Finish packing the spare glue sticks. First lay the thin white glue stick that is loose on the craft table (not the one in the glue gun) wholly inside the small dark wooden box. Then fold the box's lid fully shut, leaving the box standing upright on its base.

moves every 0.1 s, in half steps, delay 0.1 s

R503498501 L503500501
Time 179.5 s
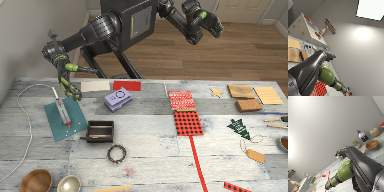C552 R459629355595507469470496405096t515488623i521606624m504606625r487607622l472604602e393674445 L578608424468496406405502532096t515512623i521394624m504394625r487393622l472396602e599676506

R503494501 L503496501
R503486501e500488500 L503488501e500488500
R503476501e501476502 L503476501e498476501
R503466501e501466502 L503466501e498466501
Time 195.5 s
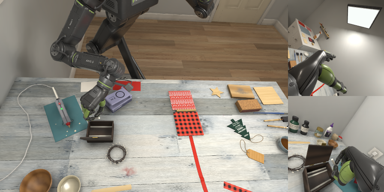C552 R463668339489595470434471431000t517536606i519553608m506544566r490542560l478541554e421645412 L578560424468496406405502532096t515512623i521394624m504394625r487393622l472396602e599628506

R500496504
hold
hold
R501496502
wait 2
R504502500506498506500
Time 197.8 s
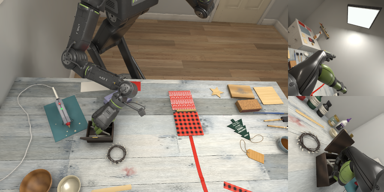C552 R469686337467594499447480418000t517535606i519554608m506544566r490542560l478541554e436646402 L578560424468496406405502532096t515512623i521394624m504394625r487393622l472396602e599628506

Rm500498504l500499504
Rm500498504
Rm500499503r500500502l501499503
Rm500500502l501500502
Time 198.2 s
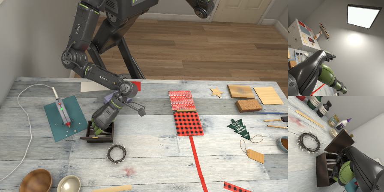C552 R470686337467594499447480418004t517533606i518561608m506542570r490542561l478540557e435646402 L578560424468496406405502532096t515512623i521394624m504394625r487393622l472396602e599628506

Rm500501502r500500502
Rr500500502l500500501
hold
R499494503t500494500i499506500m500501502
R499478503500498500500r500499501
R498462501497494499500
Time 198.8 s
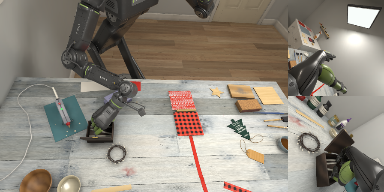C552 R469686337467594499447480418006t517532606i518562608m506543573r490541565l479539560e435646402 L578560424468496406405502532096t515512623i521394624m504394625r487393622l472396602e599628506

R494450497493486500500t500498500
R487446494488476500500r500499501
R483450491485468497500
R483458491485466497500
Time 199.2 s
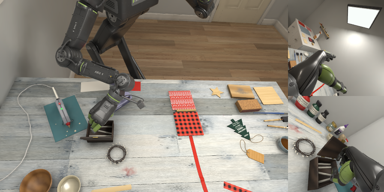C552 R468676335468594490456476414014t517527606i517567608m506543574r490540566l479539560e429642402 L578560424467496406405502532096t515512623i521394624m504394625r487393622l472396602e599628506

R483462491485466497500
R485464490485466497500
R486468492486470499500e441450513
R490474494487476498500
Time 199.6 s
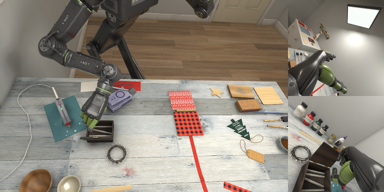C552 R464668332475592471479466409014t517527606i517567608m506543574r490540566l479539560e413633405 L578560424467496406405502532096t515512623i521394624m504394625r487393622l472396602e599628506

R495484499494486497500
R498492501
hold
hold
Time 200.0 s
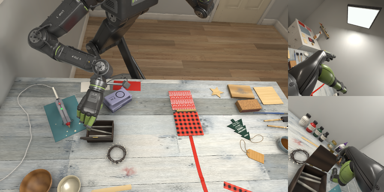C552 R463665330480591463489461409014t517527606i517567608m506543574r490540566l479539560e407627407 L578560424468496406405502532096t515512623i521394624m504394625r487393622l472396602e599628506

hold
hold
R498498504
hold
hold
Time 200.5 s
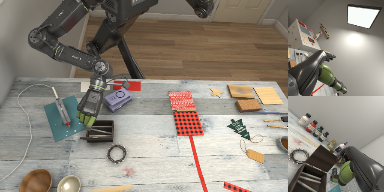C552 R463665330480591463489461409014t517527606i517567608m506543574r490540566l479539560e407627407 L578560424468496406405502532096t515512623i521394624m504394625r487393622l472396602e599628506

hold
R502486492504490500500
R506474478510480497500
R507468468515474494500
R508468463517472493500
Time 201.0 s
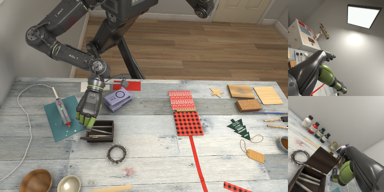C552 R463662328483592465495464407014t517527606i517567608m506543574r490540566l479539560e405624406 L578560424468496406405502532096t515512623i521394624m504394625r487393622l472396602e599628506

R508474458516470491500
R508484458516470491500
R509502467512474493500
R507522480509482495500
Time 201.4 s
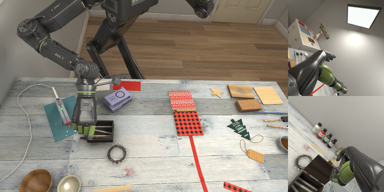C552 R466658319496597475515476404014t517527606i517567608m506543574r490540566l479539560e404615402 L578560424467496406405502532096t515512623i521394624m504394625r487393622l472396602e599628506

R502534496505490497500
R501534509499496498500e499506505
R499520522493500500500e493520520
R500502532488500500500i500499500
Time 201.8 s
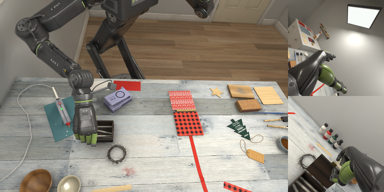C552 R467664316500598479523479405014t517527606i517567608m506543574r490540566l479539560e404613401 L578560424468496406405502532096t515512623i521394624m504394625r487393622l472396602e599628506

R500494537486500499500t500503499i500497499m500500499r500501499l500500499
R500494539483500498500t500505498i501495498m500500497r500500497l501500497
R500496548477500500500t500506498i501494498
R502498555472500500500t500501501i500499501m500500501r500500501l500500501
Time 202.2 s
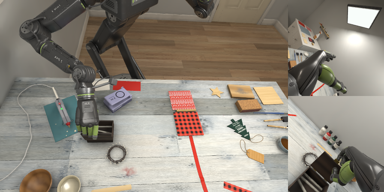C552 R467665323501595469523469408010t517529606i518565607m506543573r490540565l479539558e401621410 L578560424468496406405502532096t515512623i521394624m504394625r487393622l472396602e599628506

R502504552469500499500t500499501i500500501m500500502l500500502
R503512549471500498500t500497501i499502501
R503516542477500500500t500499500i500501500m500500501l500500501e515550574
R504518535481500499500t500498500i500502500e518540563
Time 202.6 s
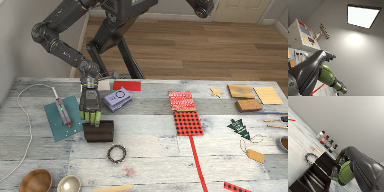C552 R467666333501586449522450416008t517530606i518563608m506543573r490540566l479539559e402635428 L578560424468496406405502532096t515512623i521394624m504394625r487393622l472396602e599628506

R504520528486498499500
R505524525488498500500t500496500i499504500
R503524521
R504526519t499495501i499506500
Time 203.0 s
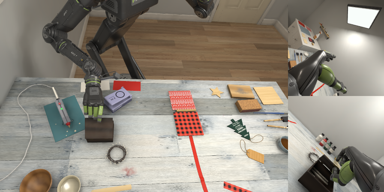C552 R468670339501579439523441423012t517528606i518566608m506543574r490540566l479539560e406643441 L578560424468496406405502532096t515512623i521394624m504394625r487393622l472396602e599628506

R503528512507500500500
R502528508514502501500t499495500i499505500
R501526506516502500500t500496500
R503528505516500500500t500496500i500503500
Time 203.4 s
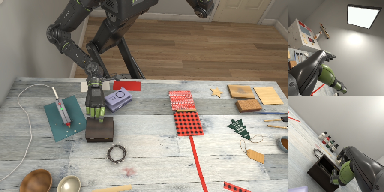C552 R468677342500582443523444420020t516523607i517572608m506543574r490540566l479539560e407645443 L578560424468496406405502532096t515512623i521394624m504394625r487393622l472396602e599628506

R502526503513500499500t500498500
R499520503509500499500i500501500e494492485
R499518503505500501500
R499516503505500501500
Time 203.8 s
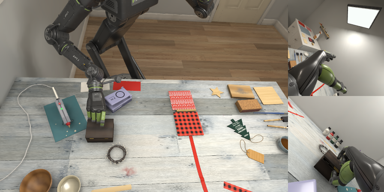C552 R468683343501587451522452415025t516519606i517575608m506543574r490540566l479539560e406643439 L578560424468496406405502532096t515512623i521394624m504394625r487393622l472396602e599628506

R501506502
R501500502
hold
hold
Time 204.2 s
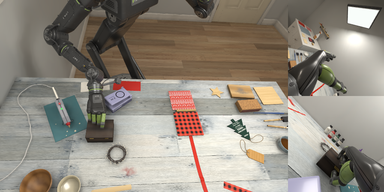C552 R468686343500588453522454414025t516519606i516575608m506543574r490540566l479539560e407643438 L578560424468496406405502532096t515512623i521394624m504394625r487393622l472396602e599628506

hold
hold
hold
R503496501
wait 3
R501496513
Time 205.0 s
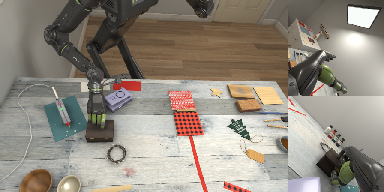C552 R469686343500588453522454414025t516519606i516575608m506543574r490540566l479539560e407643438 L578560424468496406405502532096t515512623i521394624m504394625r487393622l472396602e599628506

R500490523t499497501i499503500
R500466521
R501440513t499495502i499505503
R500420512t499495504i499505505e469464483
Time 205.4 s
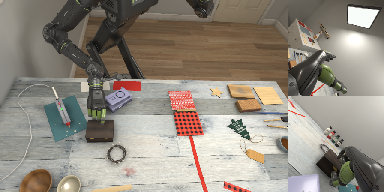C552 R469681346500588453522454414029t516517607i516577608m506543574r490540566l479539560e405642440 L578560424468496406405502532096t515512623i521394624m504394625r487393622l472396602e599628506

R498412517e468458481
R501412525t500494508i500505507e470462488
R501418530i500504507e474466492
R499434526t500496507i500504506
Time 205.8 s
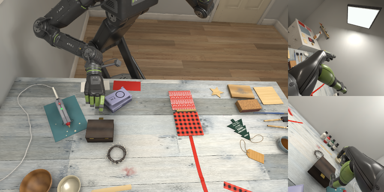C552 R468662350501588453523454414039t515510614i515584616m506543574r490540566l479539560e399634437 L578560424467496406405502532096t515512623i521394624m504394625r487393622l472396602e599628506

R499454519
R502478511
R500492504
hold
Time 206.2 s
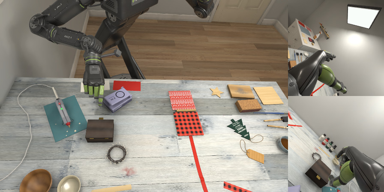C552 R468654354500588453523454414043t515507619i515587620m506543574r490540566l479539560e396630436 L578560424468496406405502532096t515512623i521394624m504394625r487393622l472396602e599628506

Rt500499500
hold
hold
hold
